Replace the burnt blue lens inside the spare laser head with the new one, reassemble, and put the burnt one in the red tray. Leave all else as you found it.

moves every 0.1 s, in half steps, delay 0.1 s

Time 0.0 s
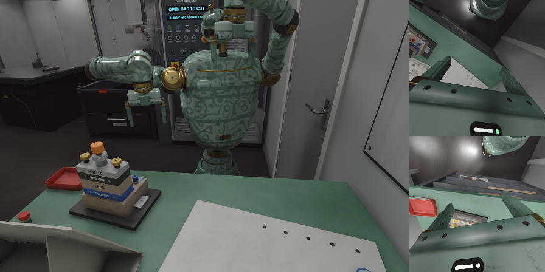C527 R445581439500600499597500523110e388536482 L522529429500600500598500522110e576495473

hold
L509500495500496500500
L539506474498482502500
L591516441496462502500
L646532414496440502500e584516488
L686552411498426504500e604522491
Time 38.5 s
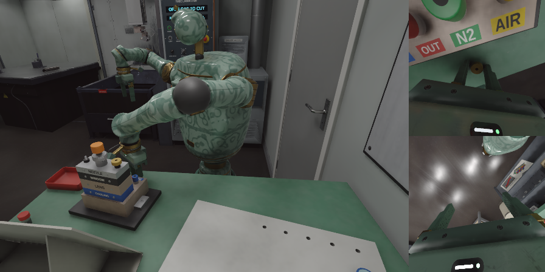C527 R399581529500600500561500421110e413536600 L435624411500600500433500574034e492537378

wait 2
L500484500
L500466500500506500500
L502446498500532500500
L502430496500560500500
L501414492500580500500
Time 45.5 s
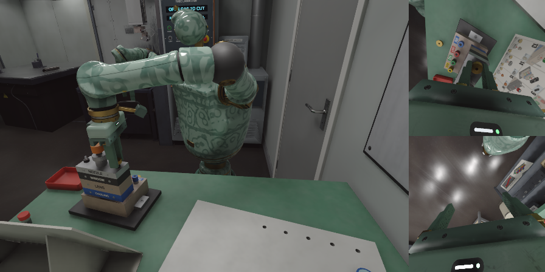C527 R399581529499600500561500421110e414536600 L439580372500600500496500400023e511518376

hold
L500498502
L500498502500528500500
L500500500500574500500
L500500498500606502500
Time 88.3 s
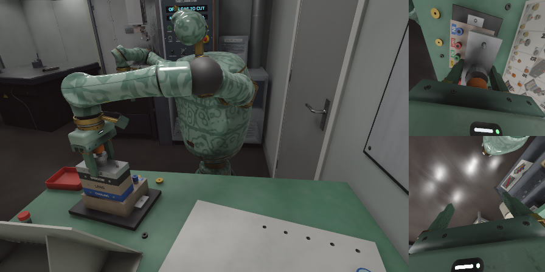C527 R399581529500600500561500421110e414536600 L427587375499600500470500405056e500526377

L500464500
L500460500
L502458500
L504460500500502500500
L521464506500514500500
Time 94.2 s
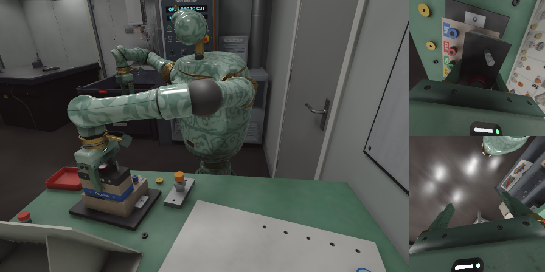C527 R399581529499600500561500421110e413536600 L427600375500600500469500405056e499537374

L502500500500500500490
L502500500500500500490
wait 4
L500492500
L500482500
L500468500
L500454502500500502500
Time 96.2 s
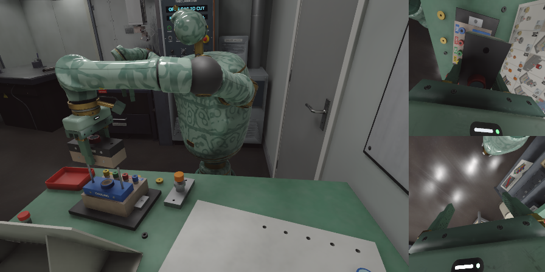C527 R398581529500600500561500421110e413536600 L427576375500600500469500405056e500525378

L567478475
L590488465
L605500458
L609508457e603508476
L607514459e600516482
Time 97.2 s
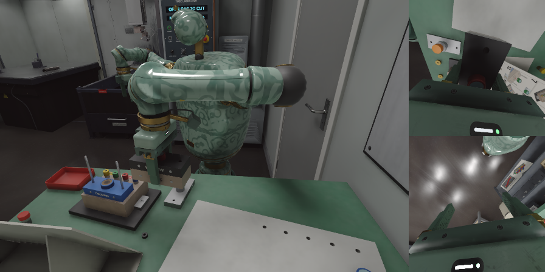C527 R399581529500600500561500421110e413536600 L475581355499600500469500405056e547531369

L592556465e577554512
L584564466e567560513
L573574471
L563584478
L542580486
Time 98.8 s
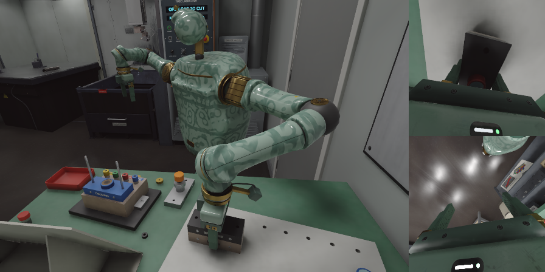C527 R399581529500600500561500421110e413536600 L505619343499600500469500405056e570551374

hold
L502500502
L502500502
hold
hold
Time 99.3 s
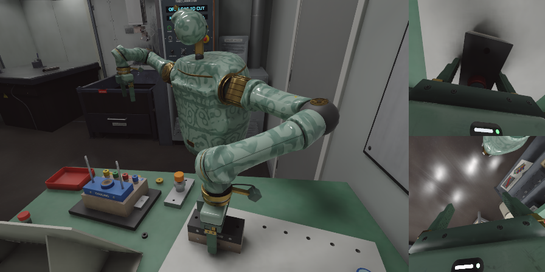C527 R399581529500600500561500421110e413536600 L505619343499600500469500405076e570551374

L500488500
L500476500
L502464500
L502454500
L500450500
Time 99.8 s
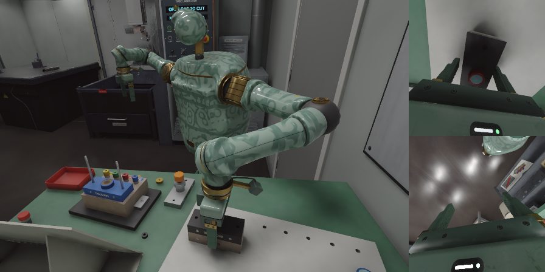C527 R399581529500600500561500421110e413536600 L505613343499600500470500405076e571551374

L496452502
L477456510
L452458519500500500495
L422462532
L397468544500500500493
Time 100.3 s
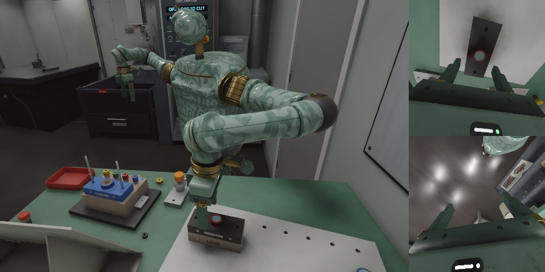C527 R399581529499600500561500421110e413536600 L497601346499600500470499405071e568548373

L386474549
L382476550502500500494e395460481
L380480550
L380484550500500502496
L380486550
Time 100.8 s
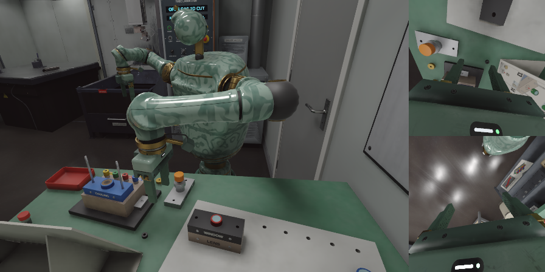C527 R399581529499600500561500421110e413536600 L465594359500600500470500405054e541537366

L378488550
L380492550
L384498548
L408504539
L435512525
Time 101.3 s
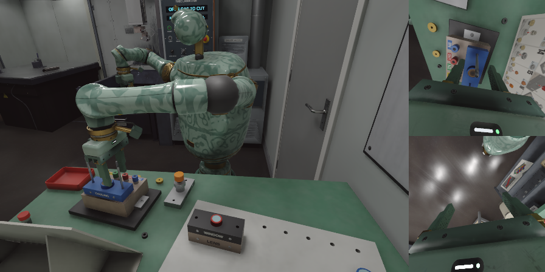C527 R398581529499600500561500421110e413536600 L433592373500600500469501405054e508535371

L469526511
L492538503
L500534498
L502524498500500500460
L500512500500500500460
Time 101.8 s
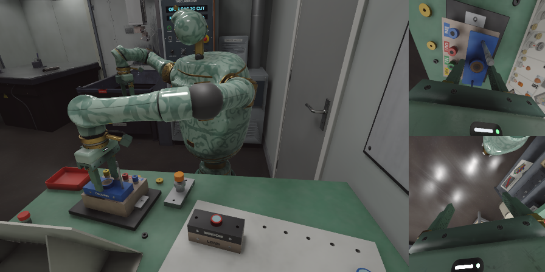C527 R399581529500600500561500421110e413536600 L427600375500600500469500405054e500539373

L500504500500500500460
L502500500500500500490
L502500500500500500490
L500500500500500500490
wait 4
L502494500
L502484500
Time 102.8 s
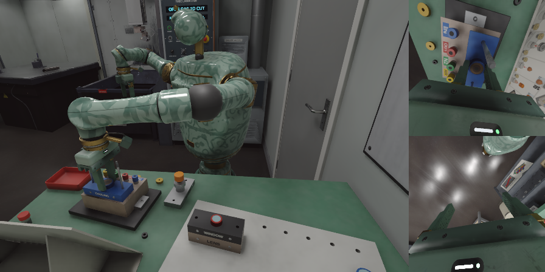C527 R399581529500600500561500421110e413536600 L427601375500600501469500405034e499540373

L500472500
L500468496
L503474472
L510488445
L519502411
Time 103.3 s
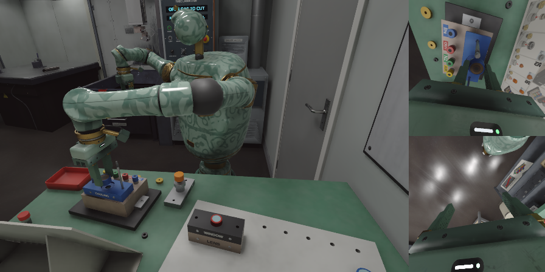C527 R399581529500600500561500421110e413536600 L427595371500600501469501405034e500537374

L531514391
L549526398498500502500
L569534419
L591540459
L604546501e608508471
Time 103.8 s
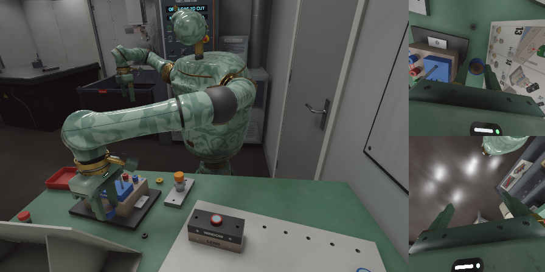C527 R398581529500600500561500421110e413536600 L441601347499600500469500405034e508540370

L607548533e611514477
L601550553e606522487
L579554552e579526494
L554552540e548520499
L528544521
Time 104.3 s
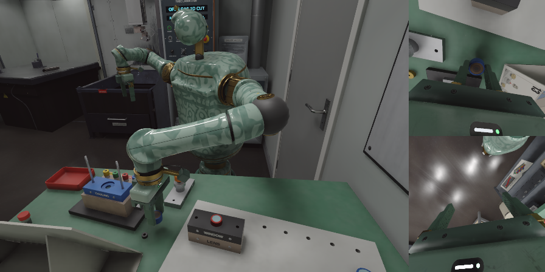C527 R399581529500600500561500421110e414536600 L466616356499600499469499405034e536545365

L509530507
L502522502
L500514500
L500506500
hold
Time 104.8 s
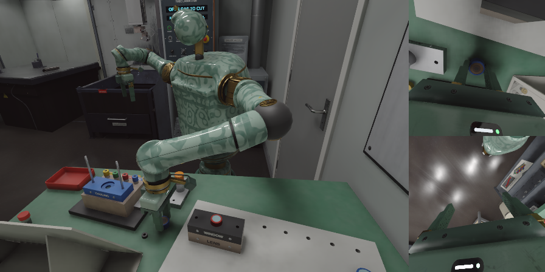C527 R399581529499600500561500421110e414536600 L468622358499600500469500405034e538549365

hold
L500504500500500500520
hold
hold
hold
hold
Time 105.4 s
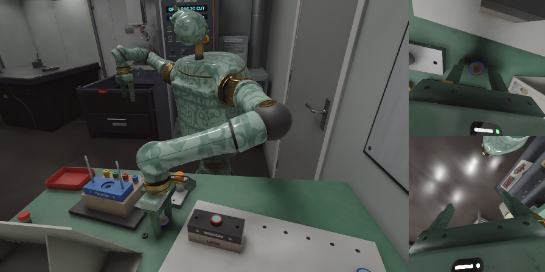C527 R399581529500600500561500421110e414536600 L468623358499600500469500405054e538549365

hold
hold
L502484500
L504466500
L513446495500506500500
L529434489500514500500
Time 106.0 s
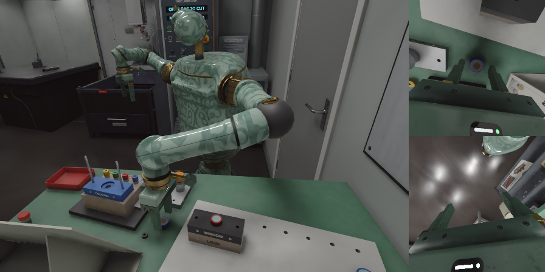C527 R399581529500600500561500421110e414536600 L469618358499600500469500405054e539548365

L559436478500518500500
L586444467500520498500
L600458462500520498500
L605472458500520500500
L607484459500520498500
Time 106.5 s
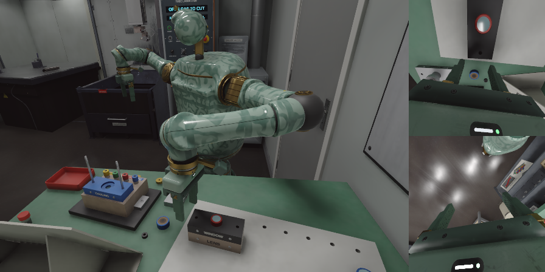C527 R399581529500600500561500421110e414536600 L489603350499600500452499412054e557545369

L611490457500520498500
L611494457500520498500
L613498457500520498500
L613502455500522498500
L611504455500522498500
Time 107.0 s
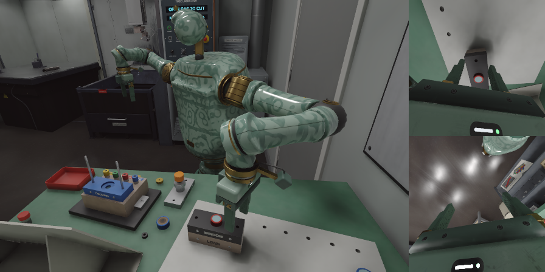C527 R399581529500600500561500421110e414536600 L519601338498600500436499423054e578554378

L611508457500520498500e535526532
L613510457498520498500e529524527
L611512457498520498500e524514523
L613514457500520498500e518506518
L611516455498520498500e513502513
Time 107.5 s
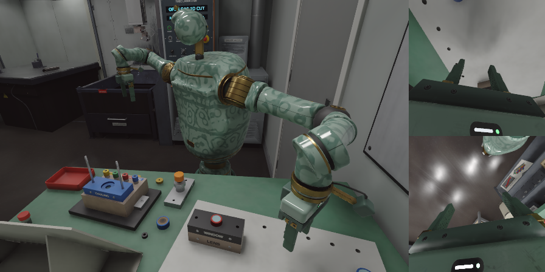C527 R399581529500600500561500421110e413536600 L550603326498600501422499438054e588561387

L609520457498520498500e507496507
L603520460498520498500e500492498
L588518465498516498500e494496495
L563514474498512498500
L540510486498508498500
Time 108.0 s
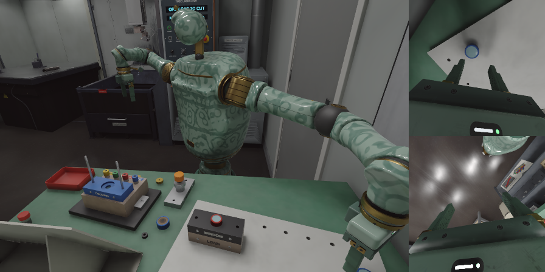C527 R399581529500600500561500421110e413536600 L576608316498600500412499452054e589560388

L521504494
hold
L502500498
hold
hold
L502518502
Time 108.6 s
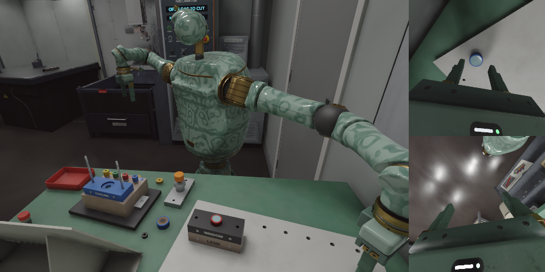C527 R399581529500600500561500421110e413536600 L580609315499600500411499454054e588559387

L504536502
L502540500
L500534500
L500520500500500500500
hold
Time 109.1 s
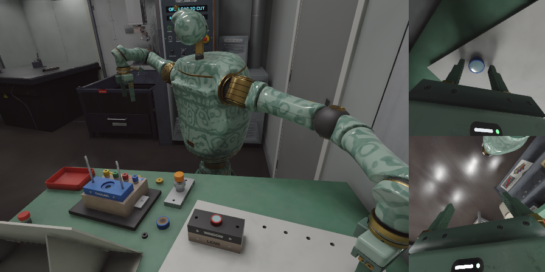C527 R399581529500600500561500421110e413536600 L580618315500600500411500454054e588561387

hold
L500500502500500500460
L500500502500500500460
L502498500500500500460
L502498500500500500490
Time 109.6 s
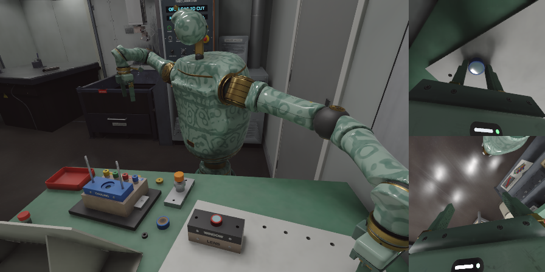C527 R399581529499600500561500421110e413536600 L580619315500600500411500454035e588561387

L500500500500500500490
L500500500500500500490
L500498500
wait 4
L500488500
L496472502
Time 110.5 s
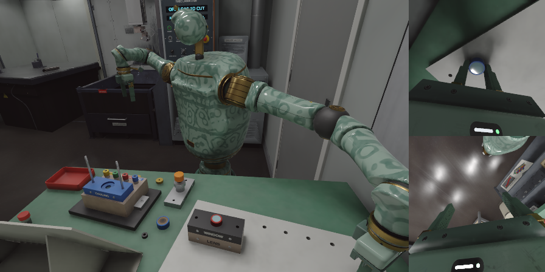C527 R399581529500600500561500421110e413536600 L580618315500600500411500454034e588561387

L479452510500496500500
L458438518500490500500e507496507
L431430527500488500500e506496505
L408430537502486500500e500494500
L397434542502484500500e497486494
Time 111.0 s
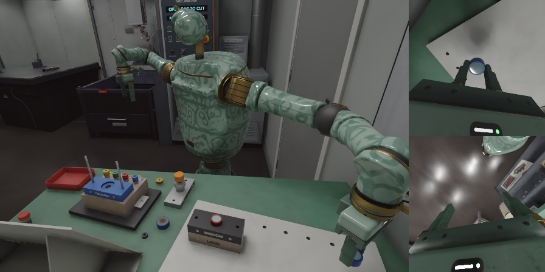C527 R399581529499600500561500421110e413536600 L569603319500600499415499448034e589560389

L393440541502484500500
L391446543502486500500
L389448545502486500500
L389450545502484502500
L389454545502484502500
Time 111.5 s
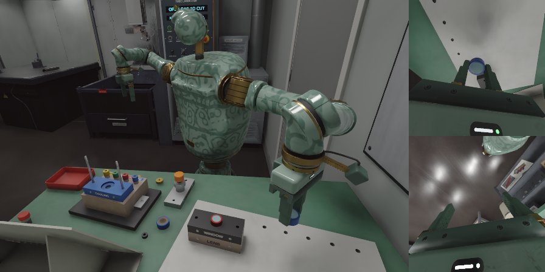C527 R399581529499600500561500421110e413536600 L539587331500600499423500436034e585555384

L387458547502486500500
L385460546502486500500
L385460546502484502500
L385462546500484502500e429464467
L384466548500486500500e421462470
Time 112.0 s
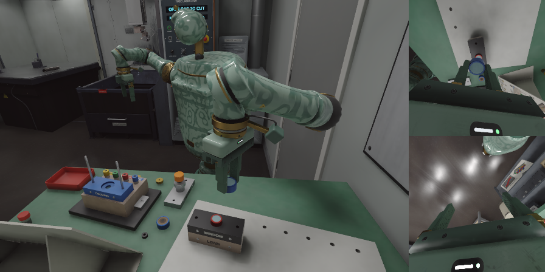C527 R399581529499600500561500421110e413536600 L508576343500600500434500425034e571548374

L384470548500486500500e414466473
L383474546500484502500
L381476546500484502500
L380480548502486502500
L380486550502486502500
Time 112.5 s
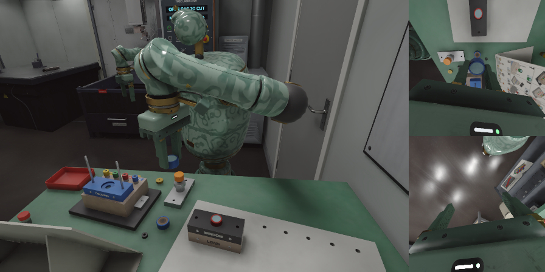C527 R399581529499600500561500421110e413536600 L475569356500600500445500416034e546539367

L380494548500484502500
L380502548500484502500
L382514548500484502500
L387530547500486502500
L397554542498486502500
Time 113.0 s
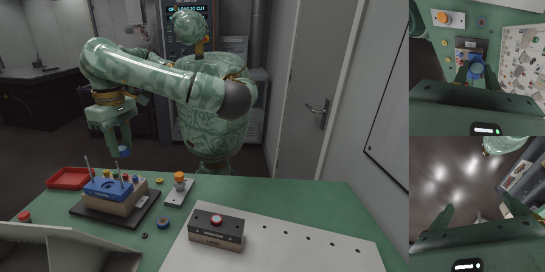C527 R399581529499600500561500421110e413536600 L443570369500600501458501409034e515537368

L416574536498486502500
L445582523500486502500
L473578511500488502500
L491560505
L498540502
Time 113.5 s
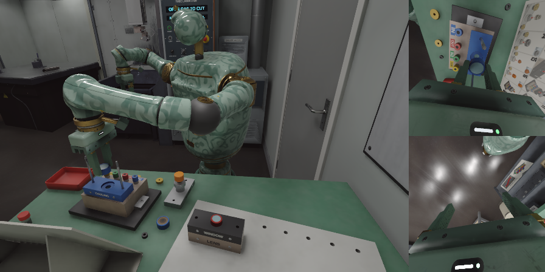C527 R399581529500600500561500421110e413536600 L427589375500600500469500405034e498549373

L500520500
hold
hold
hold
L502508500
L502518500
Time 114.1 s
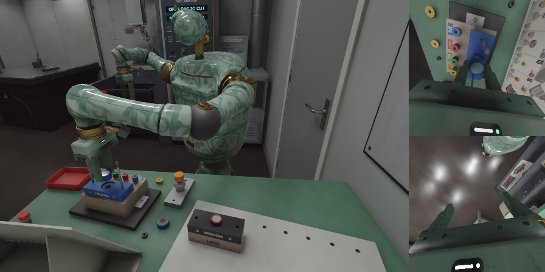C527 R399581529500600500561500421110e413536600 L426593375499600500469500405034e498552373

L502524500
L502524500
L502520502
L502516502
hold
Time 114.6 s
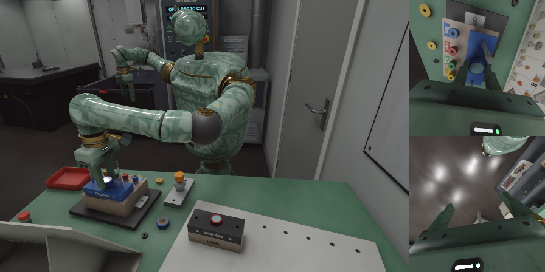C527 R399581529500600500561500421110e413536600 L427599376499600500469500405034e499556372

hold
L502506500
L502508500
hold
L502500500
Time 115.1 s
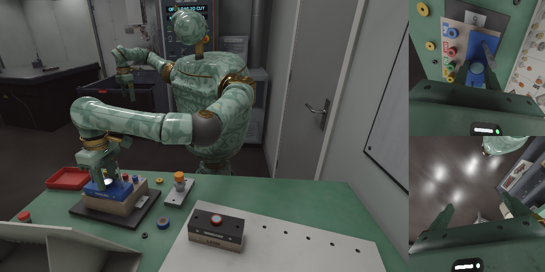C527 R398581529500600500561500421110e413536600 L426601376499600500469500405034e499557372

hold
hold
L502502500
hold
L502504500
hold
hold
L502504500500500498520
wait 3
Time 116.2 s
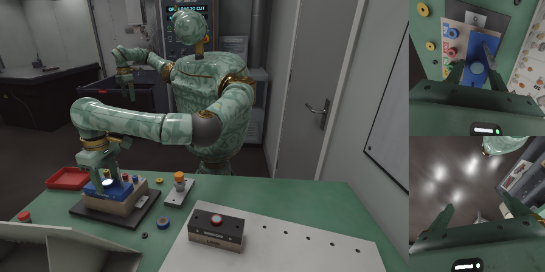C527 R399581529500600500561500421110e413536600 L427601376500600500469500405054e499557372

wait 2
L500496498
L500488498
L500474500
L504466500
L523472494
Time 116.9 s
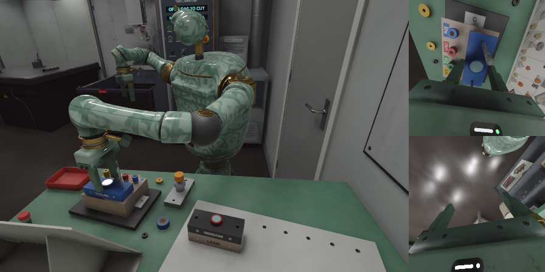C527 R399581529500600500561500421110e413536600 L427599375500600500469500405054e499555372

L544480482500500500504
L572490469
L595498459500500500506
L607502457
L611506457502500500505
